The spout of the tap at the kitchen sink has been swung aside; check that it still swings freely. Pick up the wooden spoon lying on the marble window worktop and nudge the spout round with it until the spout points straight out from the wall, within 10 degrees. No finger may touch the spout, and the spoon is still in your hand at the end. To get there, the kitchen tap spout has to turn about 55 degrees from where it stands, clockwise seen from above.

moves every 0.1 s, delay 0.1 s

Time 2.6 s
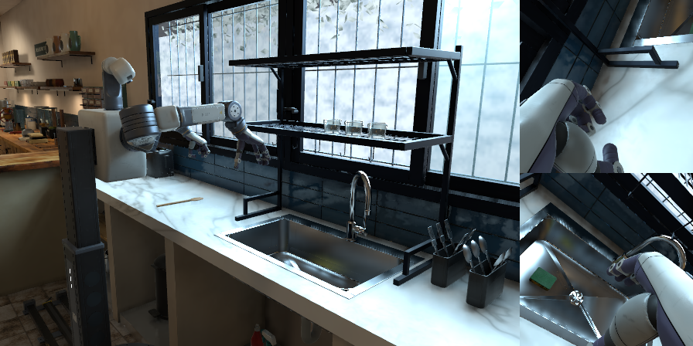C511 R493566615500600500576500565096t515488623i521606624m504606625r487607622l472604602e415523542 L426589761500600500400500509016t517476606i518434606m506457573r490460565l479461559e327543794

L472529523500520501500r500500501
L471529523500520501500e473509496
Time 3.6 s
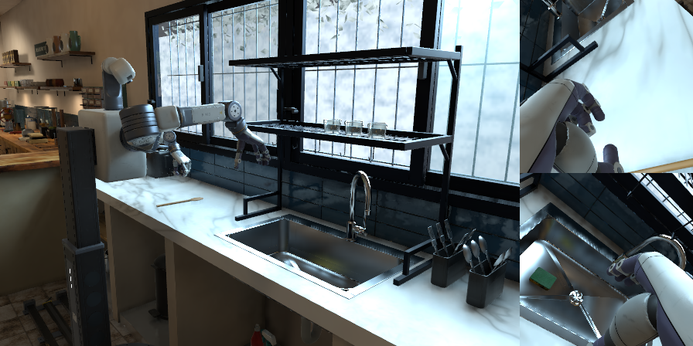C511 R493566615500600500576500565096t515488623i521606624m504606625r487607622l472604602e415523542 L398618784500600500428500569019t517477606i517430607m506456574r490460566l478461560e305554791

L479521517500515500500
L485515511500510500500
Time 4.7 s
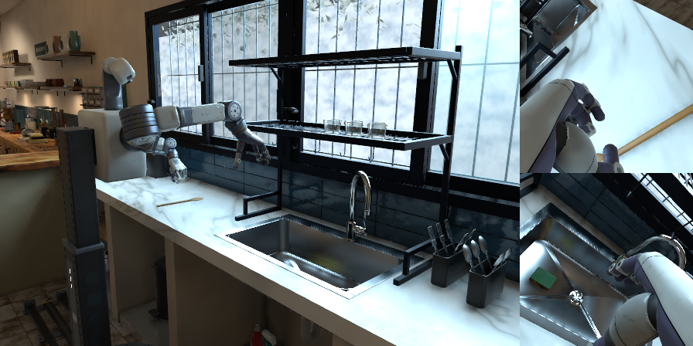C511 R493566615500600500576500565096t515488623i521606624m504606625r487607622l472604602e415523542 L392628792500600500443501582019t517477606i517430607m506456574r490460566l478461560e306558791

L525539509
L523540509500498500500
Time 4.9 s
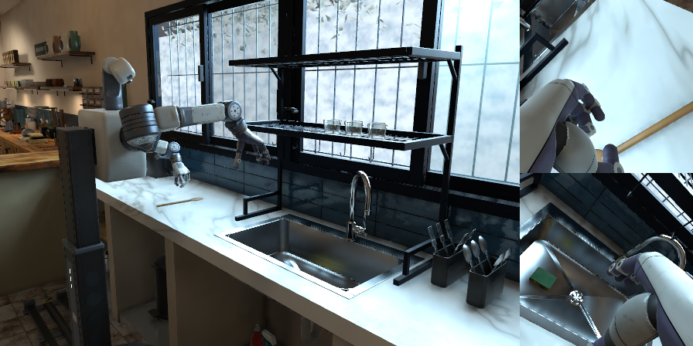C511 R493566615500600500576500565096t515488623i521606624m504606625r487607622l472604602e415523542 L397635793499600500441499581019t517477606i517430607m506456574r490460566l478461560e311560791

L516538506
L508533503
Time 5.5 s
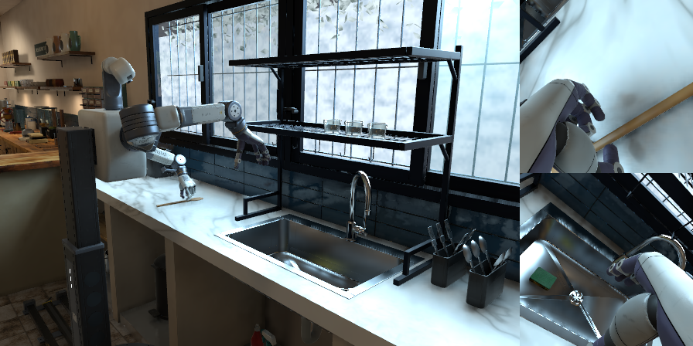C511 R493566615500600500576500565096t515488623i521606624m504606625r487607622l472604602e415523542 L402652795499600500440500580019t517477606i517430607m506456574r490460566l478461560e323571790

hold
hold
hold
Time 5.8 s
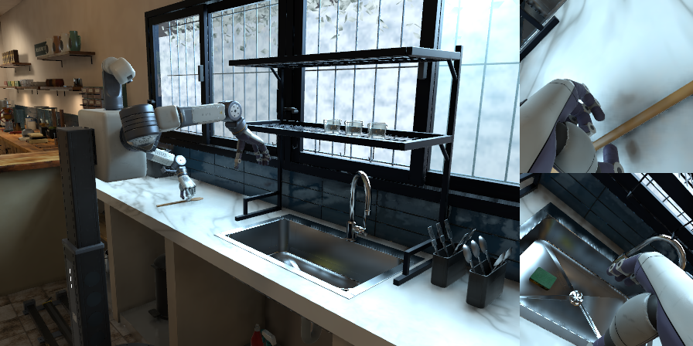C511 R493566615500600500576500565096t515488623i521606624m504606625r487607622l472604602e415523542 L403652795499600500440499580019t517477606i517430607m506456574r490460566l478461560e323571789

L500501500
L500503500
L501505499
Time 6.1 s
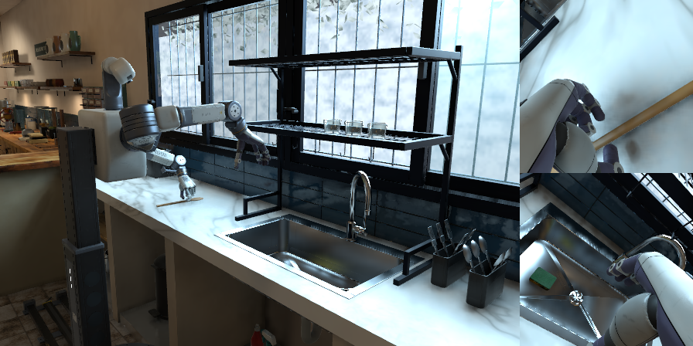C511 R493566615500600500576500565096t515488623i521606624m504606625r487607622l472604602e415523542 L403653795499600500440499580019t517477606i517430607m506456574r490460566l478461560e323571789

L501506499
L501506499
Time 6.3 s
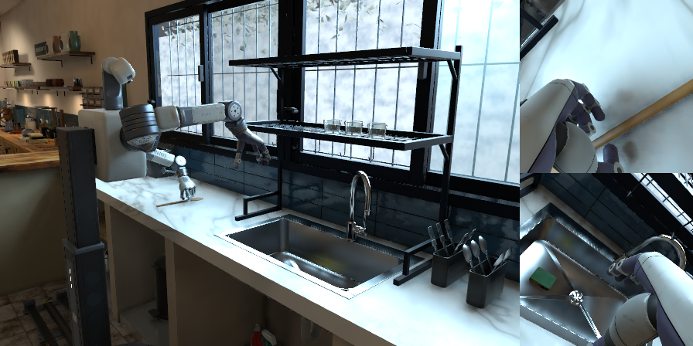C511 R493566615500600500576500565096t515488623i521606624m504606625r487607622l472604602e415523542 L403654795499600500440499580019t517477606i517430607m506456574r490460566l478461560e324572789

L500506500
L500506500e503500500
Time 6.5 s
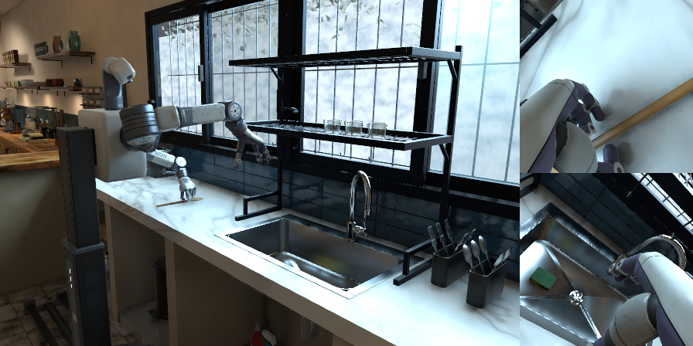C511 R493566615500600500576500565096t515488623i521606624m504606625r487607622l472604602e415523542 L403655795499600500440499580019t517477606i517430607m506456574r490460566l478461560e324572789

L499506500
L500500500
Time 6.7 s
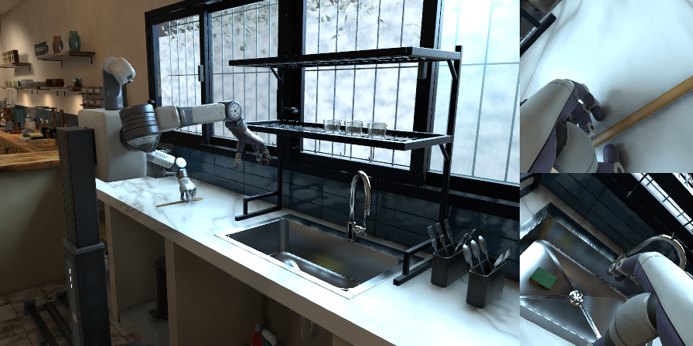C511 R493566615500600500576500565096t515488623i521606624m504606625r487607622l472604602e415523542 L403656795500600500440500580018t517477606i517430607m506456574r490460566l478461560e325572789

hold
hold
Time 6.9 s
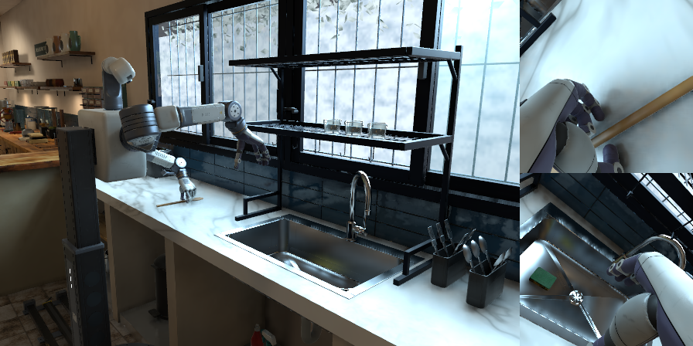C511 R493566614500600500576500565096t515488623i521606624m504606625r487607622l472604602e415523542 L403656795499600500440499580019t517477606i517430607m506456574r490460566l478461560e325572789

hold
hold
hold
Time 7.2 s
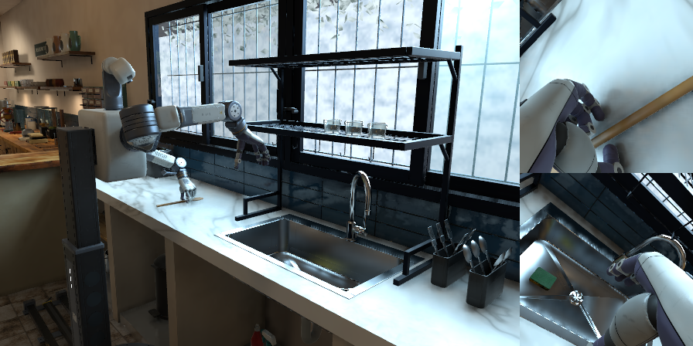C511 R493566615500600500576500565096t515488623i521606624m504606625r487607622l472604602e415523542 L403656795499600500440500580019t517477606i517430607m506456574r490460566l478461560e325572789

Lt501498500i500502501
Lt501495500i500505500
hold
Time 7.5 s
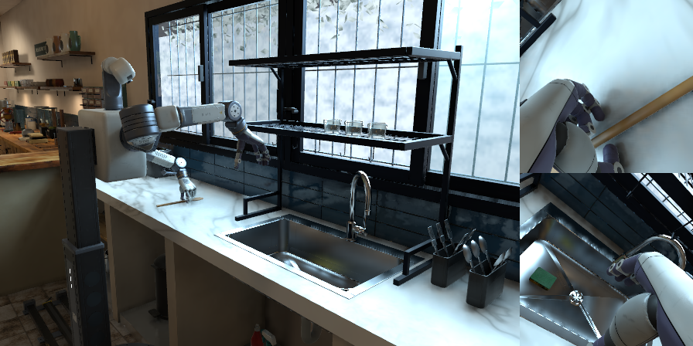C511 R493566615500600500576500565096t515488623i521606624m504606625r487607622l472604602e415523542 L403656795499600500440500580017t517476606i517430608m506456574r490460566l478461560e325572789

Li500505500
Lt500498500i501505500
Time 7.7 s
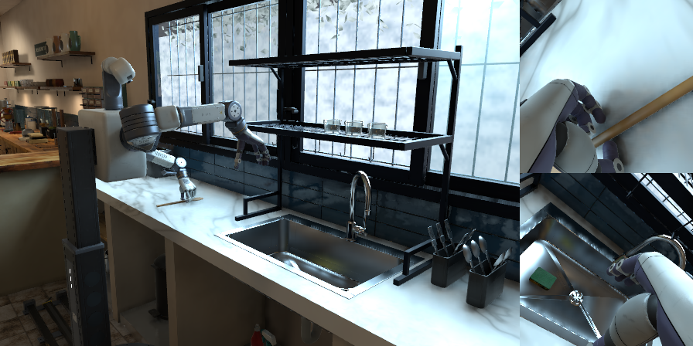C511 R493566615500600500576500565096t515488623i521606624m504606625r487607622l472604602e415523542 L403656795499600500440499580012t518473606i517434607m506456574r490460566l478461560e325572789

hold
Lt500503500i501505500
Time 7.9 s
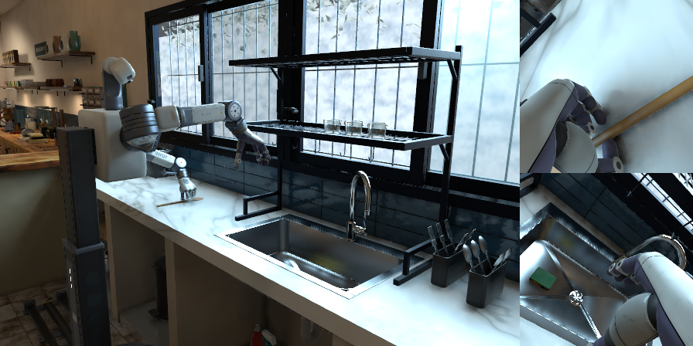C511 R493566615500600500576500565096t515488623i521606624m504606625r487607622l472604602e415523542 L403656795499600500440499580010t517471606i518437608m506456574r490460566l478461560e325572789

Li500505500
Li500505500
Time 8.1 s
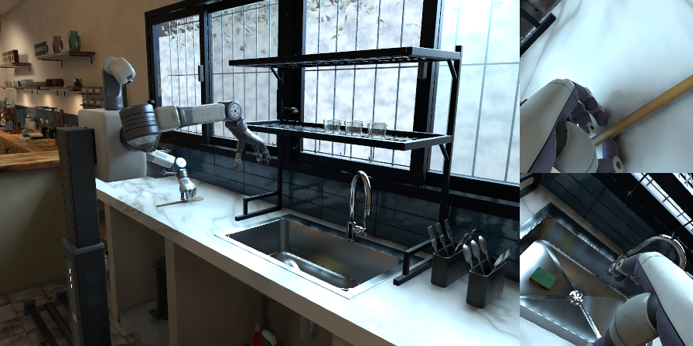C511 R493566615500600500576500565096t515488623i521606624m504606625r487607622l472604602e415523542 L403656795499600500440499580010t517472606i518439608m506456574r490460566l478461560e325572789

Li500505500
Li501505500
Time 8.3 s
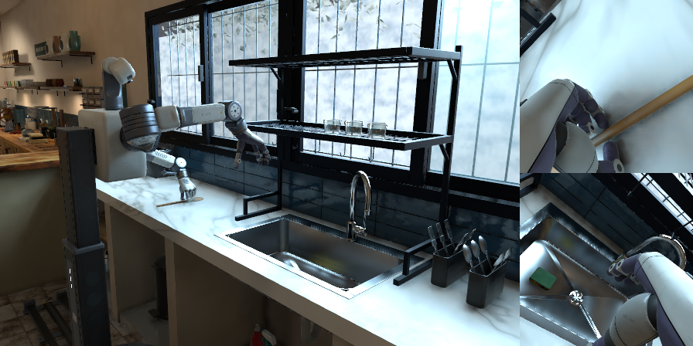C511 R493566615500600500576500565096t515488623i521606624m504606625r487607622l472604602e415523542 L403656795499600500440499580010t517474606i518442608m506456574r490460566l478461560e325572789

Li501505500
Li501505500
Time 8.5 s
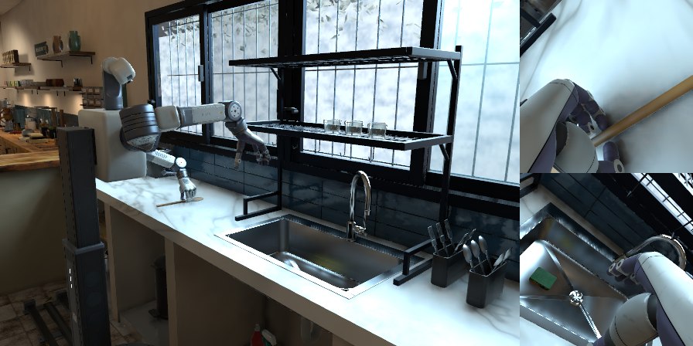C511 R493566615500600500576500565096t515488623i521606624m504606625r487607622l472604602e415523542 L403656795499600500440499580009t517474606i519445608m506456574r490460566l478461560e325572789

Lt500498500i500501500
Lt500495499i500502498m500500499r500500498l501500499
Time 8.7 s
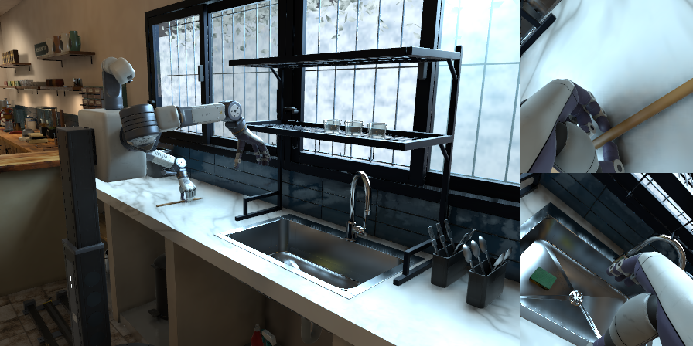C511 R493566615500600500576500565096t515488623i521606624m504606625r487607622l472604602e415523542 L403656795499600500440499580007t517474606i519447608m506456574r490460566l478461560e325572789

Lt500492498i500504497m500500497r500500497l501500497
Li501505497
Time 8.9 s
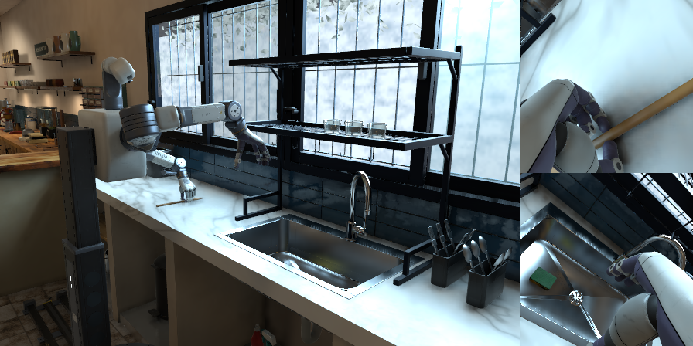C511 R493566615500600500576500565096t515488623i521606624m504606625r487607622l472604602e415523542 L403656795499600500440499580005t517472606i519447607m506456573r490460565l479461559e325572789

L500500500t500495498i501506497m500500497r500500497
Lm500500497r500500497l501499497
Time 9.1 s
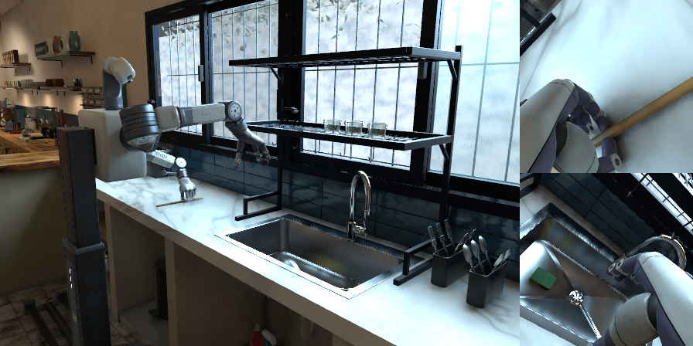C511 R493566615500600500576500565096t515488623i521606624m504606625r487607622l472604602e415523542 L403656795499600500440499580002t518469606i519447607m506456571r490460564l479461557e325572789

Lm500500497
Lm500500497r500500497
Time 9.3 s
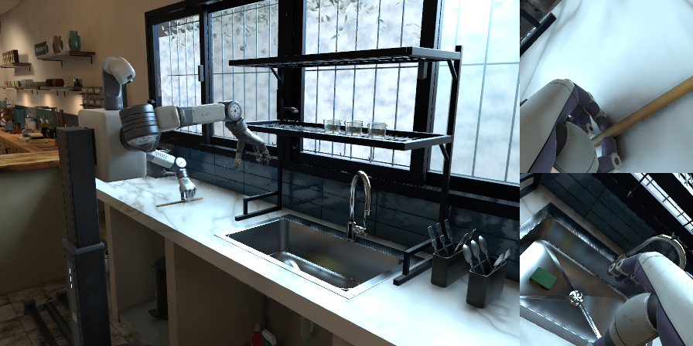C511 R493566615500600500576500565096t515488623i521606624m504606625r487607622l472604602e415523542 L403656795499600500440499580002t518468606i519447608m506456569r490460562l479461556e325572789

Lm500500497r500500497l500500498
L500500500
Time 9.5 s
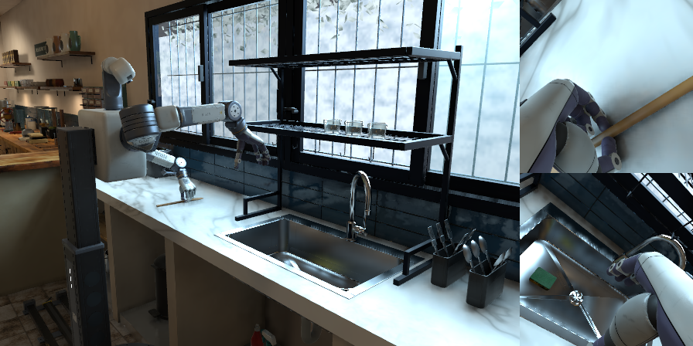C511 R493566615500600500576500565096t515488623i521606624m504606625r487607622l472604602e415523542 L403656795499600500440499580002t518468606i519447608m506456568r490460560l479460554e325572789

L500498500m500500497r500499497l500500498
L500495500
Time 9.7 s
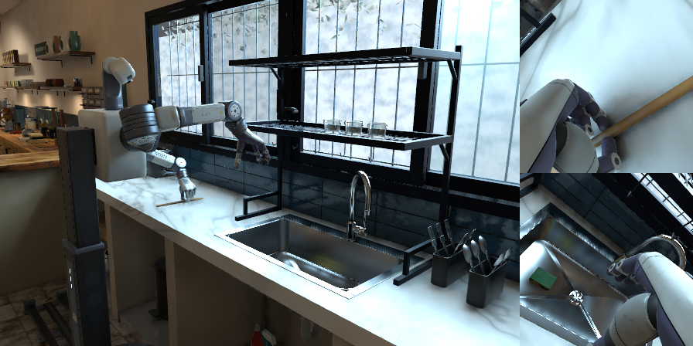C511 R493566615500600500576500565096t515488623i521606624m504606625r487607622l472604602e415523542 L403656795499600500440499580002t518468606i519447608m506456566r490460559l479460553e325572789

L500491500
L500483500m500499498r500499499l500499499
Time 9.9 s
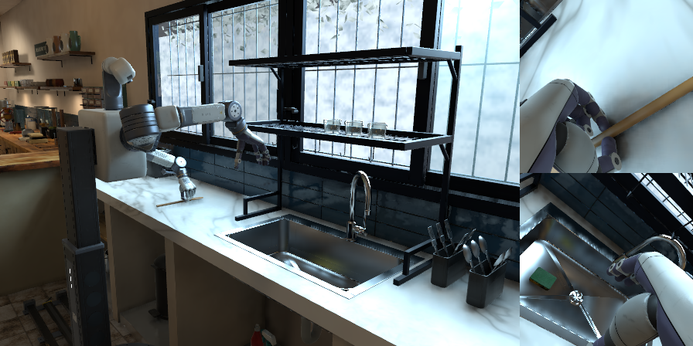C511 R493566615500600500576500565096t515488623i521606624m504606625r487607622l472604602e415523542 L403654795499600500440499580002t518468606i519447608m507456564r490459557l479460552e324571789

L501471499
L506461494502498499500
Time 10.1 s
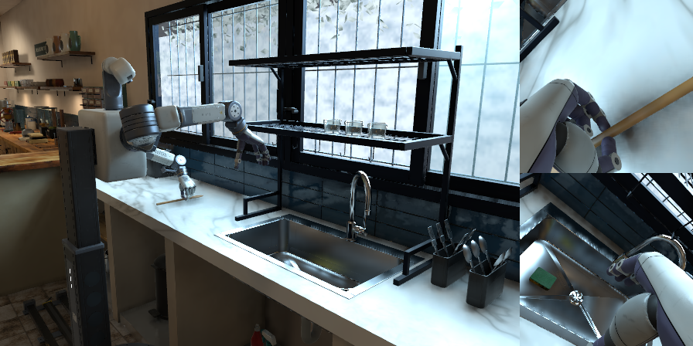C511 R493566615500600500576500565096t515488623i521606624m504606625r487607622l472604602e415523542 L403651795499600500440499580002t518468606i519447608m507456564r490459557l479460552e323570790

L516463483504495497500r499499499l500499499
L527470470506492496500
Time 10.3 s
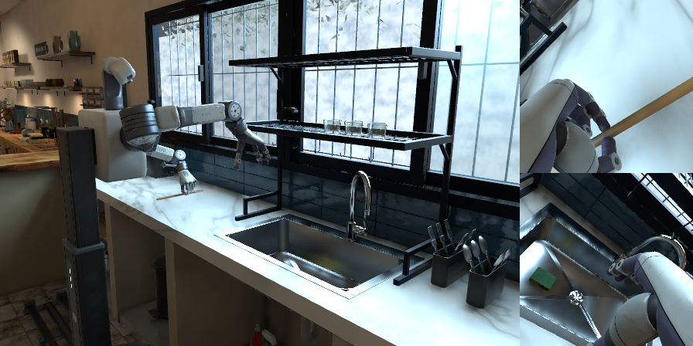C511 R493566615500600500576500565096t515488623i521606624m504606625r487607622l472604602e415523542 L404643794500600502439499579002t518468606i519447608m507455563r490459557l478459551e321567791

L535479461508490495500
L538485458509488495500e511490503
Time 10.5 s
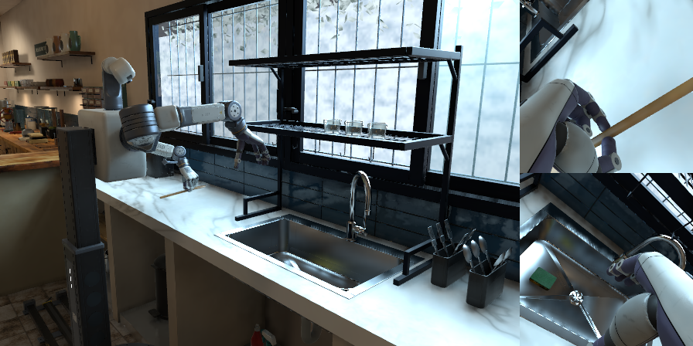C511 R493566615500600500576500565096t515488623i521606624m504606625r487607622l472604602e415523542 L410637787503600507434497575002t518468606i519447608m507455563r490458556l478458551e319564791

L539488457509488495500e519490503
L539487458509488494500
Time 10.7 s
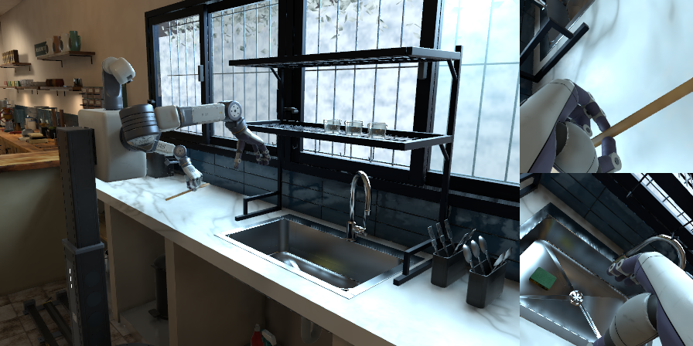C511 R493566615500600500576500565096t515488623i521606624m504606625r487607622l472604602e415523542 L418635779506599514428494569002t518468606i519447608m507455563r490458556l478458551e321563792

L540487457509488494500
L540488457509487494500
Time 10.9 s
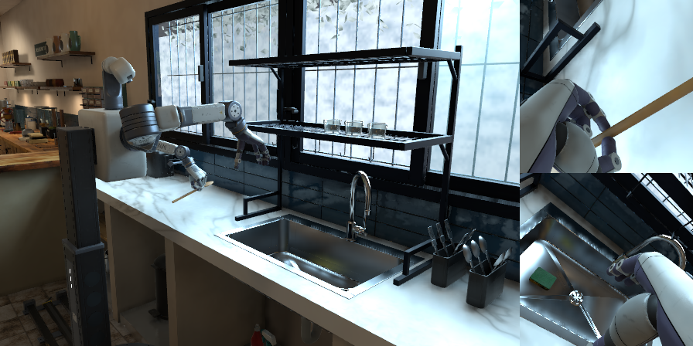C511 R493566615500600500576500565096t515488623i521606624m504606625r487607622l472604602e415523542 L426632771508598521423493563002t518468606i519447608m507455563r490458556l478458551e326561792

L539488457509487494500
L540487457510487494500
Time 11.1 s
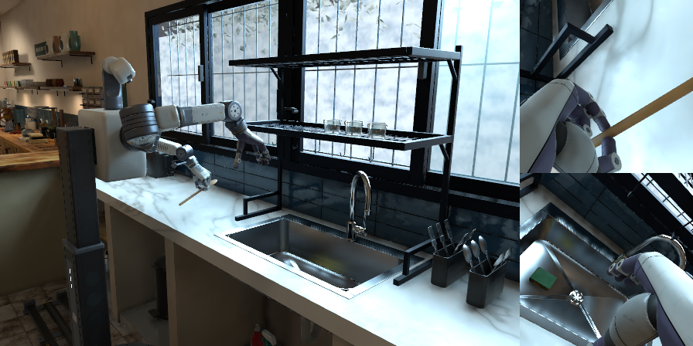C511 R493566615500600500576500565096t515488623i521606624m504606625r487607622l472604602e415523542 L433630762510596527417492556002t518468606i519447608m507455563r490458556l478458551e333561792

L540487458510488494500
L541488457510488494500
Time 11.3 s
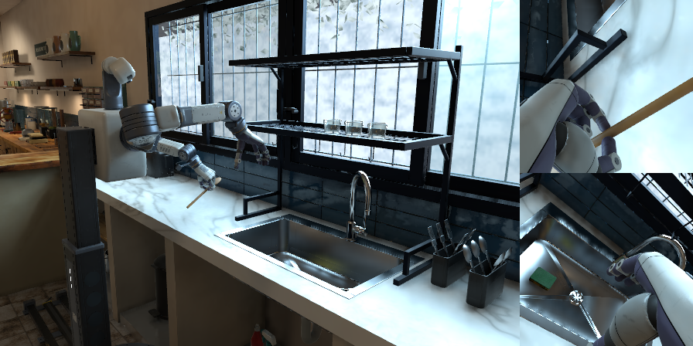C511 R493566615500600500576500565096t515488623i521606624m504606625r487607622l472604602e415523542 L441627754511593535413492548002t518468606i519447608m507455563r490458556l478458551e342564790

L540488457509487494500e558514474
L540488458509487494500e559510469
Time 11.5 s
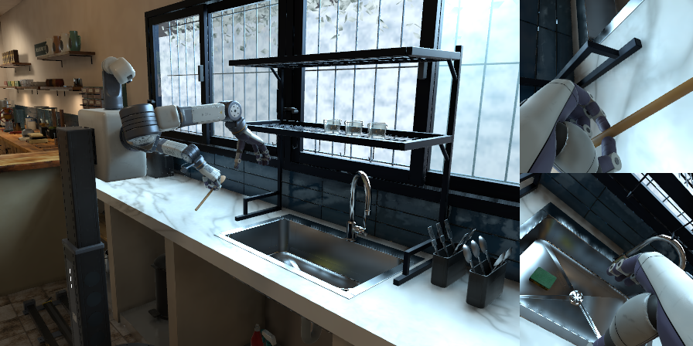C511 R493566615500600500576500565096t515488623i521606624m504606625r487607622l472604602e415523542 L449625746511590541409493540002t518468606i519447608m507455563r490458556l478458551e353568785

L540488458510488494500e559507463
L539488458510488494500e557506457
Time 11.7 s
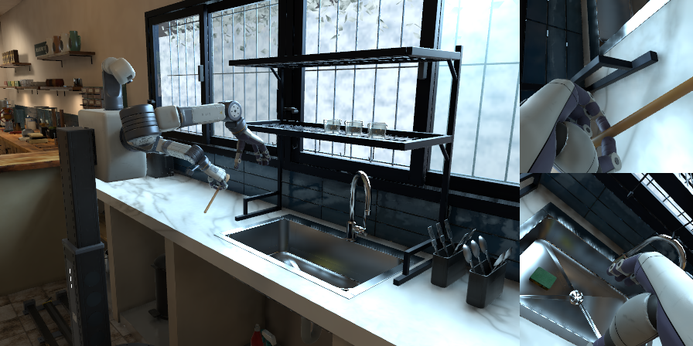C511 R493566615500600500576500565096t515488623i521606624m504606625r487607622l472604602e415523542 L457622738511587548405495532002t518468606i519447608m507455563r490458556l478458551e365570779

L537489460509489494500e552504455
L533490464508490495500e544501457
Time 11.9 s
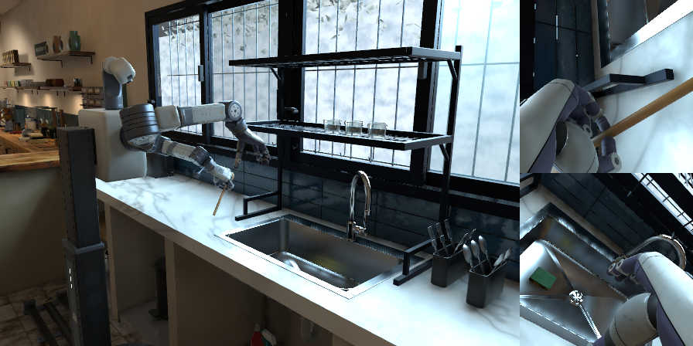C511 R493566615500600500576500565096t515488623i521606624m504606625r487607622l472604602e415523542 L465620729510583554403497523002t518468606i519447608m507455563r490458556l478458551e376571771

L524493475506493497500
L514496485504496498500
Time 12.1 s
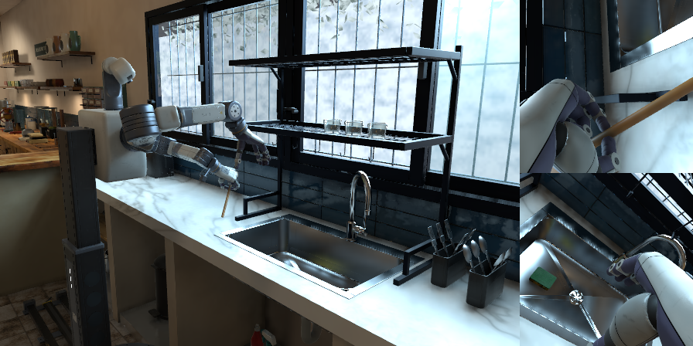C511 R493566615500600500576500565096t515488623i521606624m504606625r487607622l472604602e415523542 L471618723509580559401499517002t518468606i519447608m507455563r490458556l478458551e385571762

L506498494
hold
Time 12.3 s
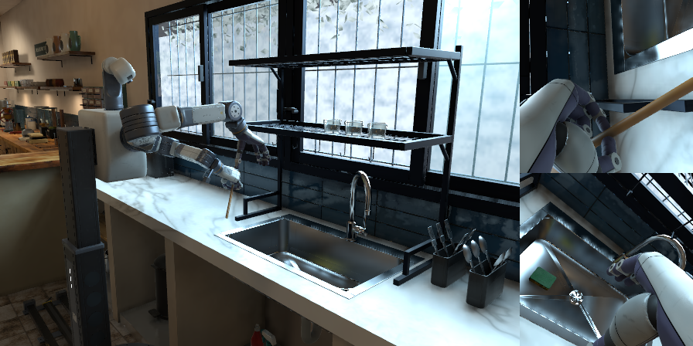C511 R493566615500600500576500565096t515488623i521606624m504606625r487607622l472604602e415523542 L474617720509579561401500515002t518468606i519447608m507455563r490458556l478458551e390571756

hold
hold
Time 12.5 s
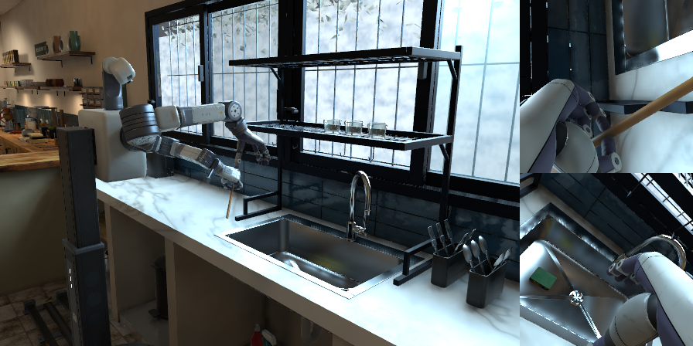C511 R493566615500600500576500565096t515488623i521606624m504606625r487607622l472604602e415523542 L473617720509579561401500515002t518468606i519447608m507455563r490458556l478458551e390571756

hold
B500498500
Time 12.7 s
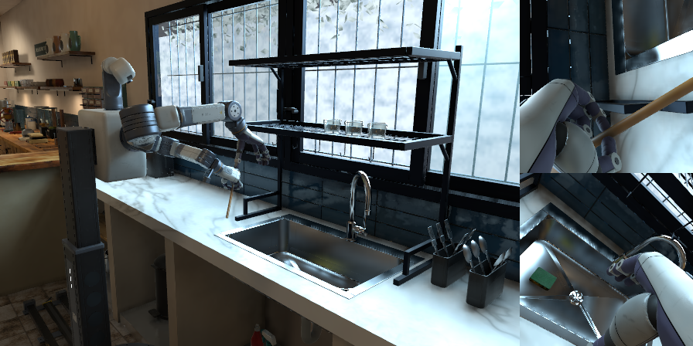C511 R493566615500600500576500565096t515488623i521606624m504606625r487607622l472604602e415523542 L473617720509579561401500515002t518468606i519447608m507455563r490458556l478458551e390571756

B500494500
B500488500
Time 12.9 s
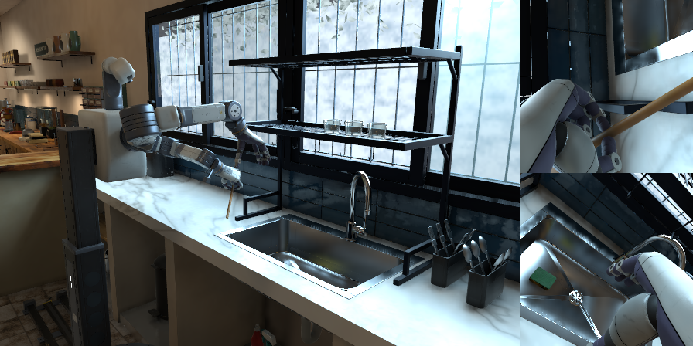C511 R493566614500600500576500565096t515488623i521606624m504606625r487607622l472604602e415523542 L474617720509579561401500515002t518468606i519447608m507455563r490458556l478458551e390571756

B500482500
B500476501
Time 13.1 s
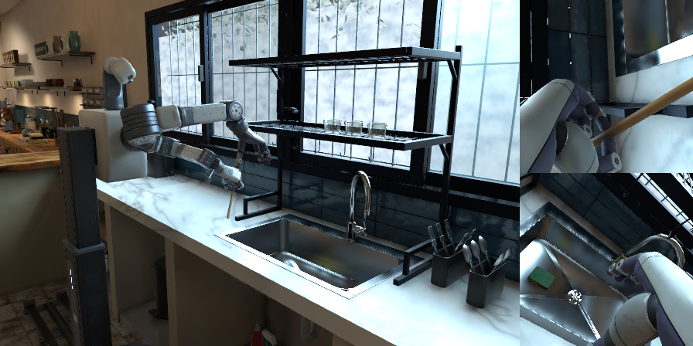C511 R495566613500600500576500565096t515488623i521606624m504606625r487607622l472604602e417523541 L475617718509579561401500515002t518468606i519447608m507455563r490458556l478458551e391571755

Lt499498498i501508495r500499500 B500470501
B499464501
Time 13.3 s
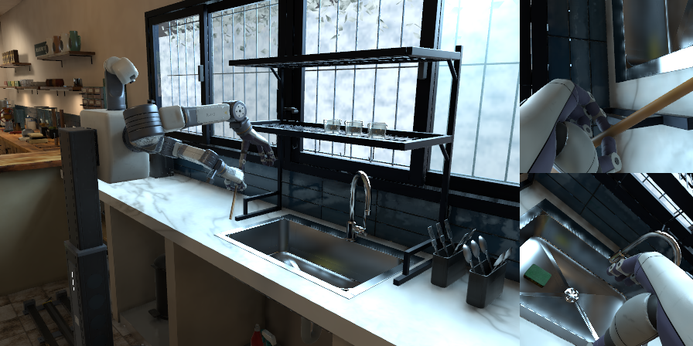C511 R498566609500600500576500565096t515488623i521606624m504606625r487607622l472604602e420523537 L479617714509579561401500515002t518468606i519447608m507455563r490458556l478458551e394571751

B499459500
B500455500
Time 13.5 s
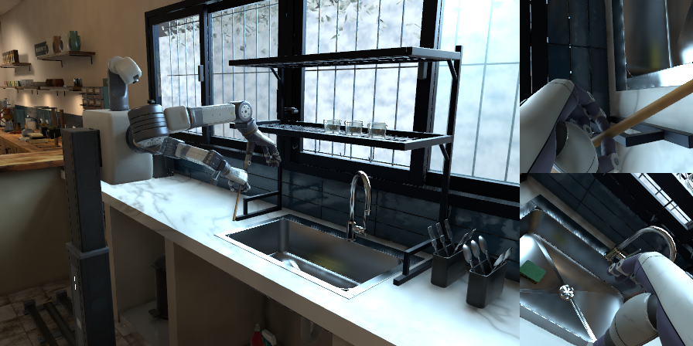C511 R503566603500600500576500565096t515488623i521606624m504606625r487607622l472604602e424523532 L483617708509579561401500515002t517468606i519447608m507455563r490457556l478458551e398571746

B500450501
B499445501
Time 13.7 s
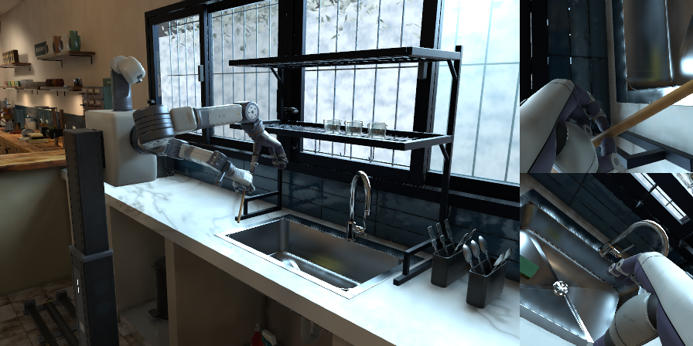C511 R509566596500600500576500565096t515488623i521606624m504606625r487607622l472604602e430523525 L489617701509579561401500515002t517468606i519447608m507455563r490457556l478458551e404571739

B499440501
B499436501
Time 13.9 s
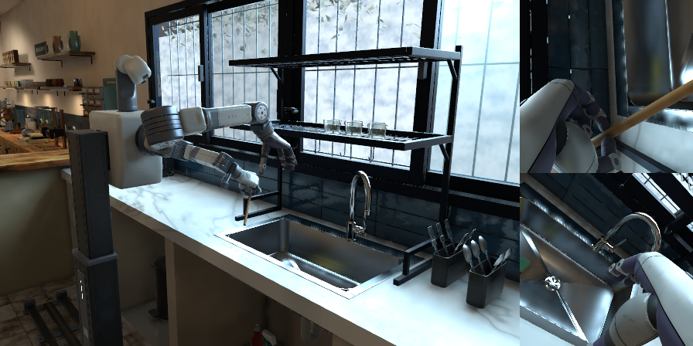C511 R517566587500600500576500565096t515488623i521606624m504606625r487607622l472604602e437523517 L497617693509579561401500515002t517468606i519447608m507455563r490457556l478458551e411571730

B499433501
B499431501
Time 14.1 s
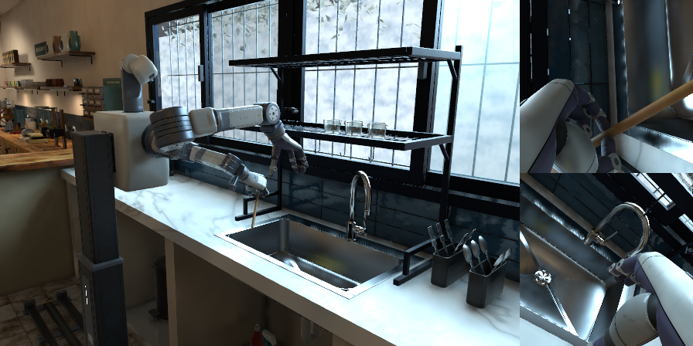C511 R525566577500600500576500565096t515488623i521606624m504606625r487607622l472604602e446523507 L505617682509579561401500514002t517468606i519447608m507455563r490457556l478458551e419571720

B500428501
B499426502
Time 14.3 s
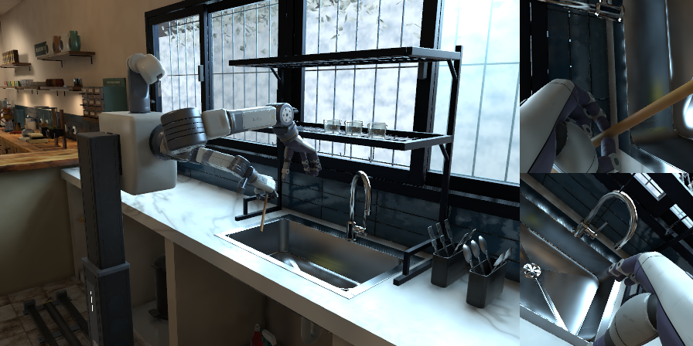C511 R535566566500600500576500565096t515488623i521606624m504606625r487607622l472604602e455523496 L514617671509579561401500514002t517468606i519447608m507455563r490457556l478458551e428571710

B498424502
B499423501
